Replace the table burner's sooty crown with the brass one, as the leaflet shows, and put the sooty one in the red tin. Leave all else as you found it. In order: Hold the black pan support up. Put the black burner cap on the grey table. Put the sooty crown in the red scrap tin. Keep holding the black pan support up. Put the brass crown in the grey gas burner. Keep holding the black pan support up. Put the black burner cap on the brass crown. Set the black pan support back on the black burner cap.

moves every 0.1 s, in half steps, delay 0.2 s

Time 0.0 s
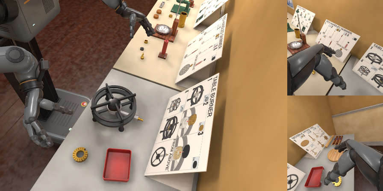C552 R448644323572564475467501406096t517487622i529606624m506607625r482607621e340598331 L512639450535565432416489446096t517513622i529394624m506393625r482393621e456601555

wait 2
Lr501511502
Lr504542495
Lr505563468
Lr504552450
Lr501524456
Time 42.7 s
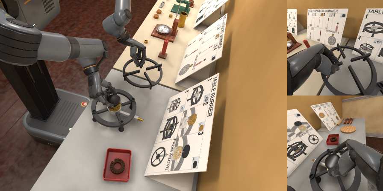C552 R484672374568573492479509403034t516511624i526578625m506545563r486543556e433579344 L512666427518585451410494456000t517462623i524445625m506446625r486457555e478594523

hold
Lm500508496
R497498499
R498506497
R499514496503500501500
R499516498
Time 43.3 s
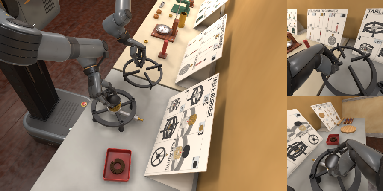C552 R485672374568573492478509403034t516511624i526578625m506545563r486543556e433580344 L512666427518585451410494456000t517462623i524445625m506446625r486457555e478594523

R497514499
R497512499
R498510501
R498508501
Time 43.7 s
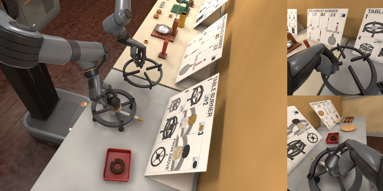C552 R485676373568573493478510403034t516511624i526578625m506545563r486543556e433582344 L512666427518585451410494456000t517462623i524445625m506446625r486457555e478594523

R497510499
hold
hold
hold
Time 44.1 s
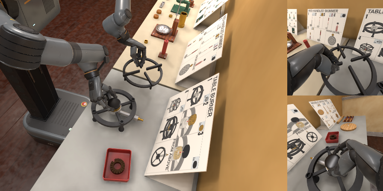C552 R485678373568573493478510403034t516511624i526578625m506545563r486543556e434583344 L512666427518585451410494456000t517462623i524445625m506446625r486457555e478594523

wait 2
Rt502509500i499491499
Rt499500500i500499500
R498498501t500499500i500501500
Rt500499500i500502500
R500498500t500498500i500502500
R499492498t500497500i500502500 L496494498
R498474497t501492500i501509500m500499504r500499504 L487490485497500499500
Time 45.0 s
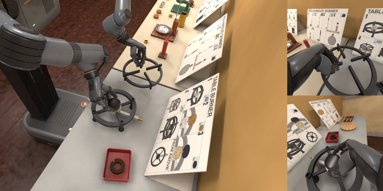C552 R485678374568573493478510403038t516509624i527580625m506545563r486543556e434583344 L512666427518585451410494456000t517462623i524445625m506446625r486457555e478594523

R493458490t501494500m500498507r500498506 L475486466
R484450462501502497500t501498500m500498507r500498507 L463482450497500499500
R476450434499502496500t500501500m500500506r500499505 L454482440496500501500
R471454418499500496500m500501505r500500504 L452484436
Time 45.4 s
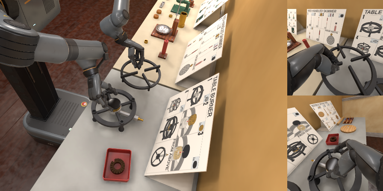C552 R484672372568573493478510403047t517502624i527588625m506543568r487541561e432580343 L508665422518585450410493456000t517462623i524445625m506446625r486457555e479594520

R468458415499500496500e401462454 L452486433496498501500
R469462412499500496500r500500502 L452488433
R469466412499500496500m500500501 L453490435
R467468413499502496500 L453492438494500499500
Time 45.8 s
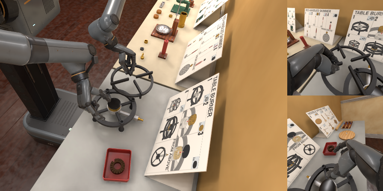C552 R478662353570571492478511403047t517503624i527589625m506544574r487541566e413571332 L498663408517584449411492455000t517462623i524445625m506446625r486457555e481597507

R468470411498502494500 L452492436
R468474411 L453498435496500501500
R468474411498500497500 L455504438496500501500
R468478408498502494500 L467516455
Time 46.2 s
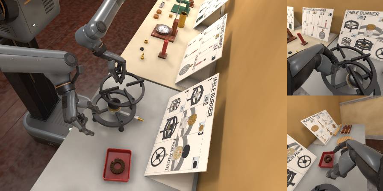C552 R471655334572568491478511403047t517503624i527589625m506544575r487540567e385571326 L488662394517584448411491455000t517462623i524445625m506446625r486457555e481599492

R469484412 L479522473
R475488428498500497500 L489516491497498499500
R482492449498500497500
R489496474
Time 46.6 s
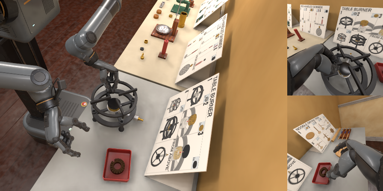C552 R464651314574566490478511403047t517503624i527589625m506544575r487540567e360576328 L481666384517583448411490455000t517462623i524445625m506446625r486457555e478603480

hold
hold
hold
hold
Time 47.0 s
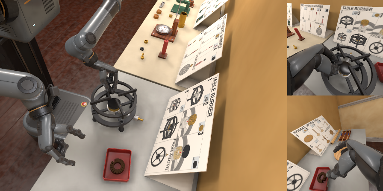C552 R462651309575566490478510403047t517503624i527589625m506544575r487540567e354578330 L481667385517583447411490455000t517462623i524445625m506446625r486457555e478603479

hold
L501512504497504499500
L502528506496506498500
L502526506
L499514503
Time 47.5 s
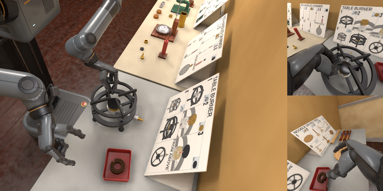C552 R462651309575566490478510403047t517503624i527589625m506544575r487540567e354578330 L481668385516583447411489456000t517462623i524445625m506446625r486457555e478604480

L498508501
L497508502
L497508502
L499510503
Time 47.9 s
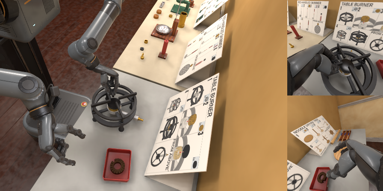C552 R462651309575566490478510403047t517503624i527589625m506544575r487540567e354578330 L481673385516583446410490457000t517462623i524445625m506446625r486457555e478606480

L501506502
L499504503
L499506503
hold
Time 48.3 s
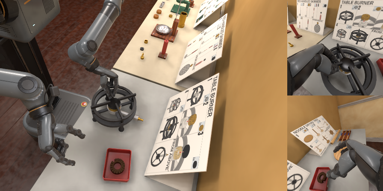C552 R462650309575566490478510403047t517503624i527589625m506544575r487540567e354578330 L481675385516583446410490457000t517462623i524445625m506447625r486457555e477607480

hold
hold
L501504504
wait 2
L501506502498498501500t503482493i499512495m500504498
Lt500499500i500501500m500501500r500500501
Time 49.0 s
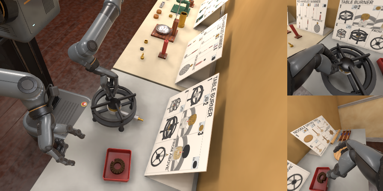C552 R462651309575566490478510403047t517503624i527589625m506544575r487540567e354578330 L481675385516583447410490458000t517463623i524445625m506447625r486457555e477607479

L499504503t500501500i500499500m500499500r500500501
L499502503t500501500i500498500m500498500r500500499
Lt500501499i500498499m500497499r500500499
L499498503t500501500i500497500m500497500
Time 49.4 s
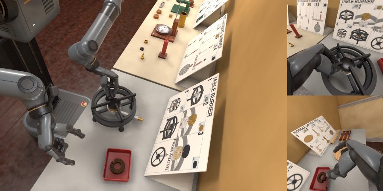C552 R462650309575566490478510403047t517503624i527589625m506544575r487540567e354578330 L481675385515583447410489457003t517465624i524444625m506446625r486457555e477607479

L498478501499500498500t500507499i501492500m500490500r500500503
L501456504498500497500t500513499i501487500m500486500r500502505
L510440522493496493500t500517500i502484500m500483500r501504507
L522432543489494488500t500517500i502483500m500482500r500502507
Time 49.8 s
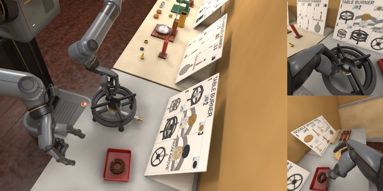C552 R462650309575566490478510403047t517503624i527589625m506544575r487540567e354578330 L481673385516583446410489457011t517468623i525440625m506441625r486457555e478606480

L529434560489494483500t500511501i501487500m500487500r500501506e513468561
L533440569489492483500r500500505
L536448574487492485500m500497500r500500503
L536458570488492486500
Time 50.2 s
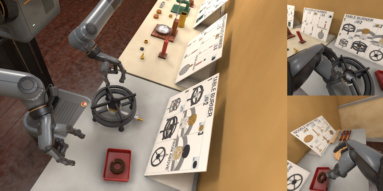C552 R462650309575565490478510403047t517503624i527589625m506544575r487540567e354578330 L486659393525577441411494455050t517487623i527420625m506420625r487460564e481599489

L532472561491494487500
L523486545493496490500
L513496525
hold
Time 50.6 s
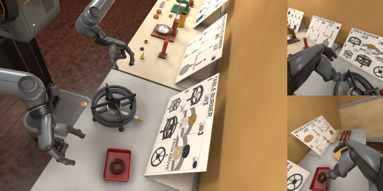C552 R462650309575566490478510403047t517503624i527589625m506544575r487540567e354578330 L494649408536568436413499450055t516489624i527418625m506417625r487460567e481593506

L500500500
hold
hold
hold
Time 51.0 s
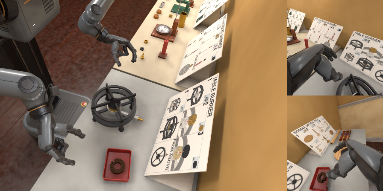C552 R462650309575566490478510403047t517503624i527589625m506544575r487540567e354578330 L496649411537567436414500450055t516489624i527418625m506417625r487460567e481592509

hold
hold
L502502499
hold
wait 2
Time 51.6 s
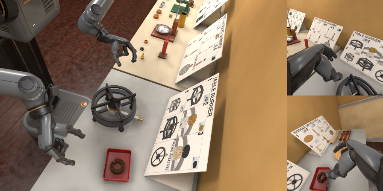C552 R462650309575566490478510403047t517503624i527589625m506544575r487540567e354578330 L496649411538567436414500449055t516489624i527418625m506417625r487460567e481592509

hold
hold
hold
hold
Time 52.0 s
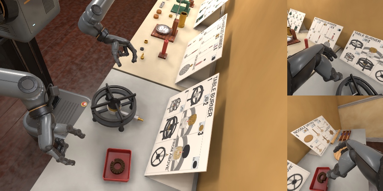C552 R462650309575566490478510403047t517503624i527589625m506544575r487540567e354578330 L496649411538567436414500449055t516489624i527418625m506417625r487460567e481592509

hold
hold
hold
hold
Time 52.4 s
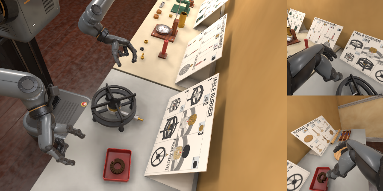C552 R462650309575566490478510403047t517503624i527589625m506544575r487540567e354578330 L496649411538567436414500449055t516489624i527418625m506417625r487460567e481592509

done
